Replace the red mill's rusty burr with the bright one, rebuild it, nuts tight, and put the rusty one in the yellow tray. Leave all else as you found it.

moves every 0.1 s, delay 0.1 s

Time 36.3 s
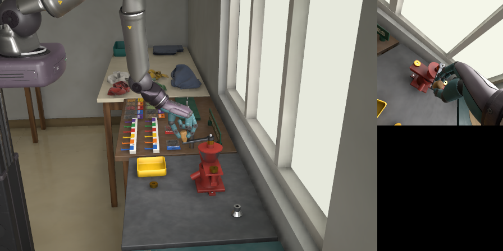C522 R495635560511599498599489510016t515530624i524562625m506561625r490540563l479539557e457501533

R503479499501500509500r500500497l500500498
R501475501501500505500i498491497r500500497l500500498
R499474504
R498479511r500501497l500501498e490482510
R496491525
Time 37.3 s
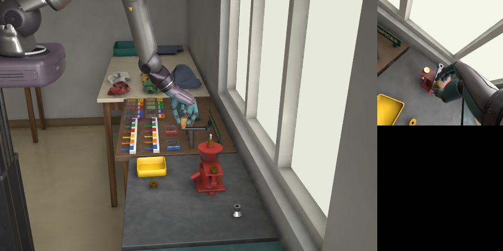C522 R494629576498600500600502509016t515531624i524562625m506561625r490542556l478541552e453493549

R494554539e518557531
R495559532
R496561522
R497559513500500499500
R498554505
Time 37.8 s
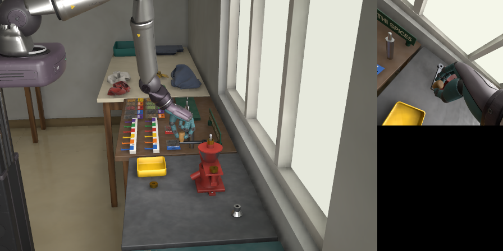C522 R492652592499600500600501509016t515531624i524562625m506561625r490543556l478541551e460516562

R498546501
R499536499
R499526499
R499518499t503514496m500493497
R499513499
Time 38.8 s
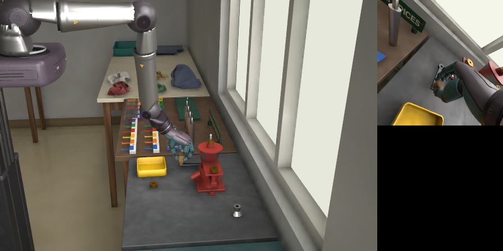C522 R492675594500600500600500509016t516531624i524562625m506561625r490543556l478541551e462538565

R499505499502499498500
R498511498503499497500t501511497i498493498m500495498
R498511498503499497500t500504499i499497499m500498499
R498507498t500499500i500501500m500501500
Rt500497500i500503500m500503500
Rt500495500i500505500m500505500
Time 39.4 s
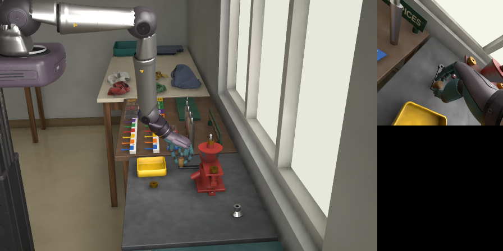C522 R492678593503600503599497510018t515530624i524563626m507562625r490543556l478541551e462542563

Rt500491500i500510500m500511500r500498504l500499502
Rt500494500i500508500m500509500r500499503l501498506
Ri500505500m500505500r500498507
Ri500501500r500500504l500499502
Rr500499503l500500502
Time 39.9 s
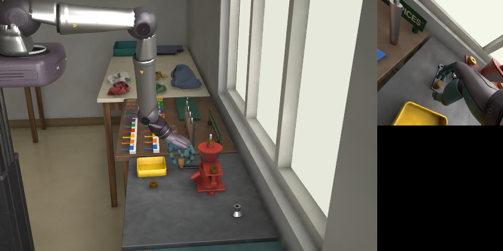C522 R492678593503600503599497510036t515522624i524573626m507573625r490542560l479539556e462543563

Rr500500502l500500502
Rr500500502
Rr500500502
Rr500500502l501500501
hold
Rr500499501
hold
R500494499t500499501m500501501
R500486499
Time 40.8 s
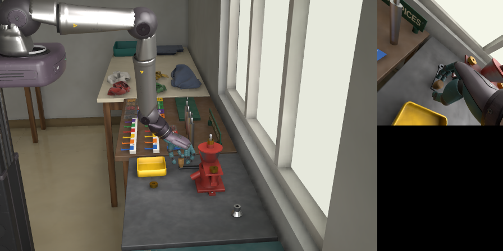C522 R492678593503600503599497510036t515521624i524573626m507572625r490540566l479539559e462543563

R500474499t500499500m500501500
R499464499
R499456499e500457496
R499451498e498453495
R502447495e496449492
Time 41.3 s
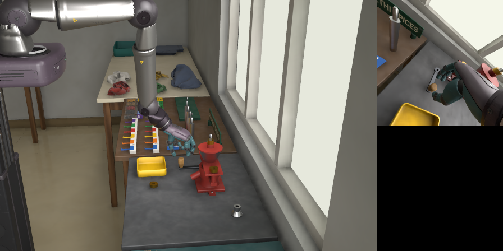C522 R492668593503600503599497510038t515520624i524573626m507573625r490540566l479539559e463532562

R507442490e493444489
R514441482499500501500e490442485
R521444473
R526450465499500502500
R531457459
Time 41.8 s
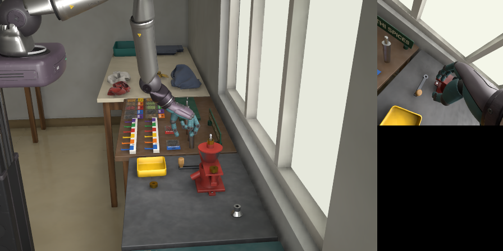C522 R496645589503600502599497510038t515520624i524573626m507573625r490540566l479539559e460510557

R536465455499500501500
R539475451499500501500
R538487453499500501500
R534500456
R526513467
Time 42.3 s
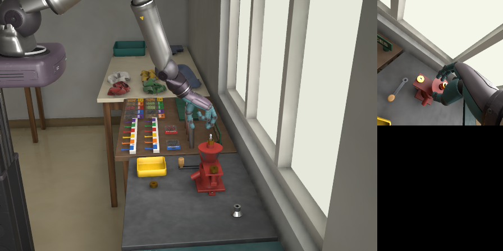C522 R511632571501600501599499510038t515520624i524573626m507573625r490540566l479539559e456498545

R515525479
R506529491
R501526497
R499520499t500505500i500494500m500495500
R499515499
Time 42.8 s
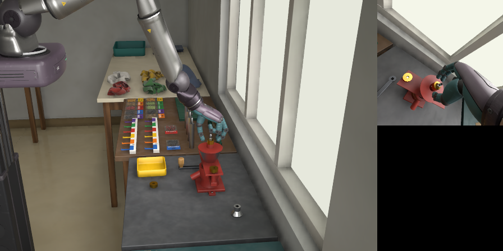C522 R518640563500600500599500510038t515520624i524573626m507573625r490540566l479539559e460508539

R499510499i500494500m500495500
Rt500504500i500494500m500495500
Rt500504500i500494500m500495500
Ri500494500m500495500
Rt500504500i499494500m500495500
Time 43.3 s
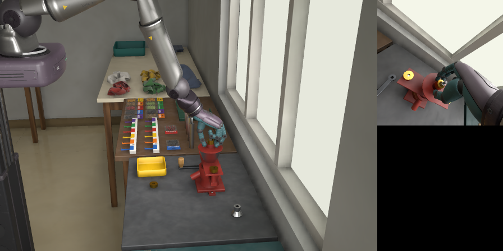C522 R518644562500600500599500510023t515526624i524564626m507566625r490540566l479539559e461512538

Rt500499500i499499499m500495500
Rm500495500
Rt500506499i499495499m500499499
R499498500t501512497i499493498m499498498r500500498l500500498
R498492500t501514497i499492499m499498498r500500497
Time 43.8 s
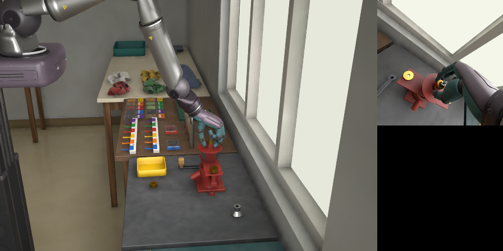C522 R518644562500600500599500510020t515526625i524562625m507561626r490540566l479539559e461512538

R499483500m499496498l501500497
R499471499i499492498r500500497
R499463499r500500497l501501498
R499460499t501512497i499491497m500495498l500500498
R499461498t501514496r500500497l500500498
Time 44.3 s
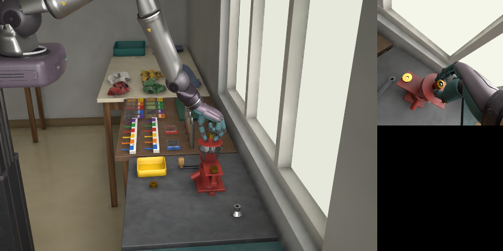C522 R518637562501600500599499510018t515528624i524561626m506562625r490540562l479540556e459505539

R498468493t502515496i498490497m500494498l500500498
R497476485r500501497l500501498
R496487472l500501498
R495497460l500501498
R493510449r499501498e496510445
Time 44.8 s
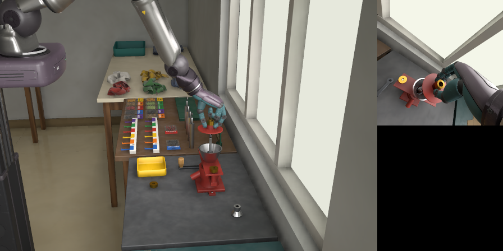C522 R518625559501600500599499510018t515528624i524561626m506561625r490541558l479540553e454494537

R492519441e496521436
R491528437e494531431
R491534437r500502499l500501499
R492541440
R492546445
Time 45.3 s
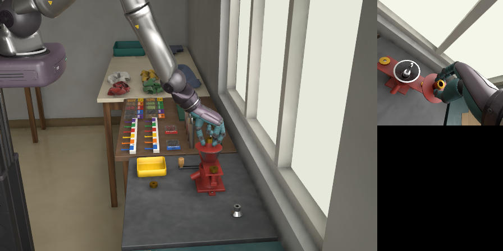C522 R515633535500600500599500510018t515528624i524561626m506561625r490542556l478541551e452502512

R493552451
R494557458
R495560469
R496559480
R497554490
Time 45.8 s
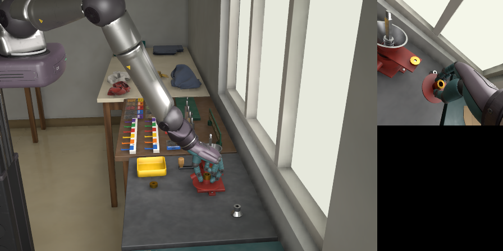C522 R513655515500600501599500510018t515528624i524561626m506561625r490543556l478542550e448526492

R498548496
R499538499
R499528500
R499519500
R499514501
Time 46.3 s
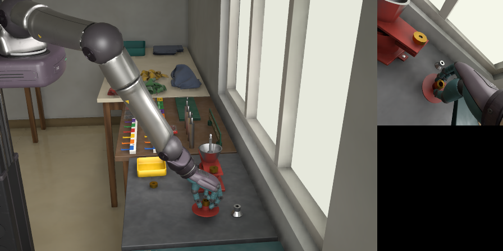C522 R513675512500600501599500510018t515528624i524561626m506561625r490543556l478542550e447546490

hold
hold
hold
R499499500
hold
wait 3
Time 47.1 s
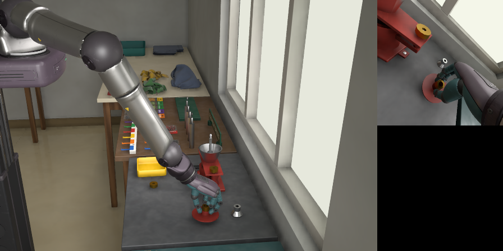C522 R513678513500600501599500510018t515528624i524561626m506561625r490543556l478542550e446550490

R499499501
hold
R500499502
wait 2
R499499500
hold
R498502500501500499500
R497508500503500497500
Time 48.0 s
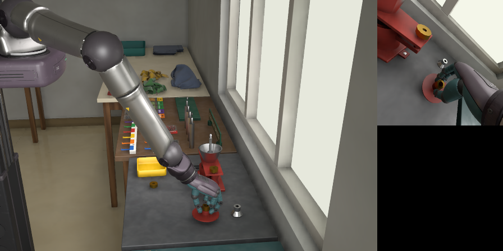C522 R513679513500600501599500510018t515528624i524561626m506561625r490543556l478542550e446550490

R497511499504500496500t501508498i499495498m500497499
R497509499t500499500i500499500m500499500
R499504499t500498500i500502500m500502500
Rt500496500i500504500m500504500
Rt500491500i499515499m500512500r500499502l500499501
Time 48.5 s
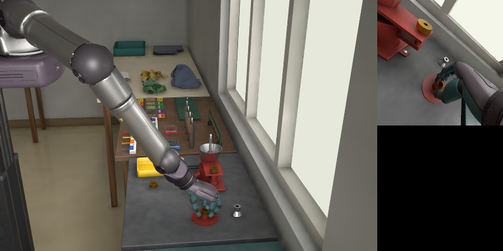C522 R513682513504600504599496510020t514526625i524561627m506562625r490543556l478542550e441557486

Rt501490500i499513499r500497503l501498505
Rt501496500i500508499r500498506l500498504
Rt501501500r500499504l501498506
R499498501t500503500i500499500
R499490501r500500502l501500504
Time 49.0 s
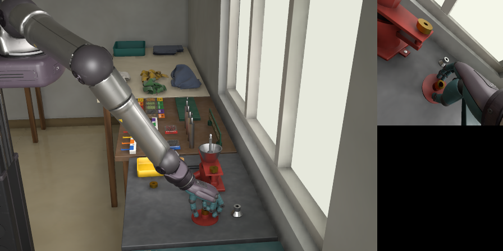C522 R513682513504600504599496510040t515518625i524574625m506573625r490541561l478540555e440557486

R499480500r500500502l500500502
R499468500r500500502l500500502
R499459501r500500502
R501450506500499501500r500500502e508448501
R503445514499498501500r500500502
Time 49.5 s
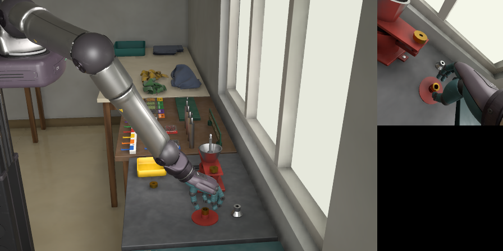C522 R513673513504600504599495510038t515520625i524573625m506574625r490541564l478539559e442548485

R507446527498496502500
R509452539498495502500
R513463550498495502500
R514475556498495502500
R514491555498496502500
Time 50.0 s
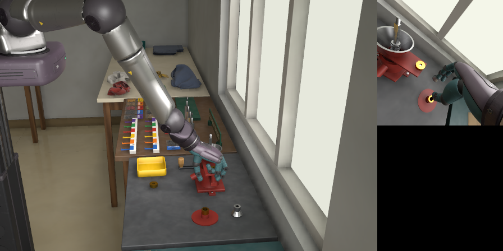C522 R516653524502600502599498515038t515520625i524573625m506574625r490541566l478539560e450525495

R512504548
R507513532
R503516516499499500500
R500515505
R500512501
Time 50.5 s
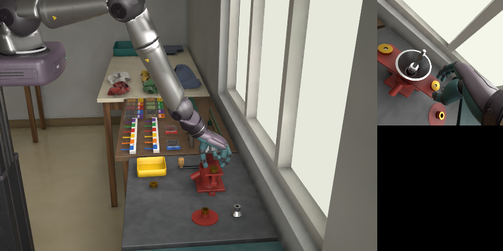C522 R520654541500600500598500519038t515520625i524573625m506574625r490541566l478539560e459524512

hold
R499504500
hold
hold
R499499500
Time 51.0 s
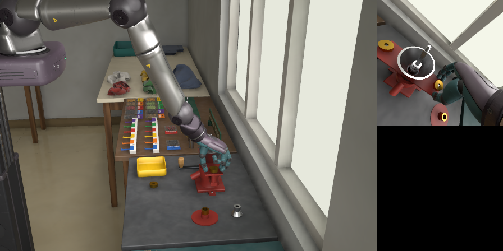C522 R520657542500600500598500519038t515520625i524573625m506574625r490541566l478539560e459527513

hold
R504499498
R512499495
R518499492
R519499492
R519498495
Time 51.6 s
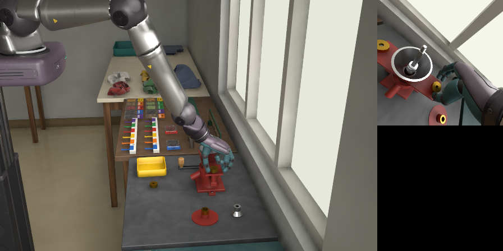C522 R523657540500600500598500519041t515517625i524573625m506574625r490541566l478539560e459528513

R520498499t499508499
R518498507t501510499
R514499515t503511499
R505499520t505510499
R496499522t507508500
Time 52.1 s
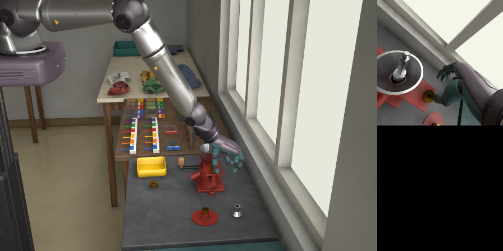C522 R531657540500600500598500519040t510519624i524573625m506574625r490541566l478539560e461530516

R487500519t507503500
R482500513t507498501
R480500503t503495501
R482499495t501493501
R486499489t499493501
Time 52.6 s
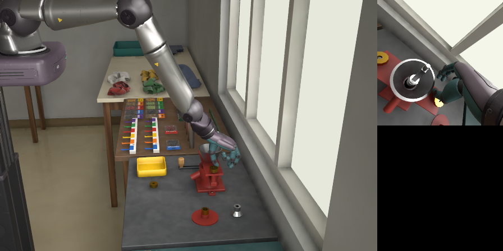C522 R527657547500600500598500519031t519528623i524573625m506574625r490541566l478539560e462528521

R491499485t497492501
R496500484t494492501
R501499482t491493501
R507499483t489496500
R512499486t489501499
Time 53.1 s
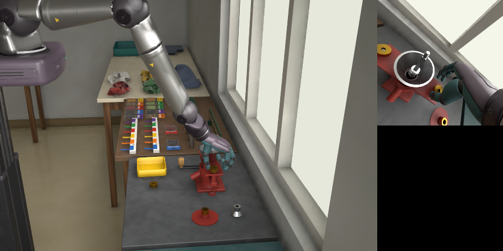C522 R523657543500600500598500519042t522516625i524573625m506574625r490541566l478539560e460527516

R516499492t491505499
R518499499t495508499
R516498507t499507499
R512498514t502506500
R505498518t505506500
